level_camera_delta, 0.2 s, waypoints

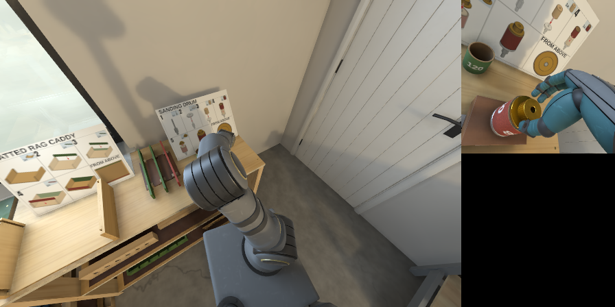R -36 584 504, 0 100 0, -3 0 100, 41, tips 12 12 104, 20 66 106, 5 65 105. Base. Camera 727, 0 77 64, 100 0 0

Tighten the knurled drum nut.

R499501500500485500499t500500500i500500500m500500500
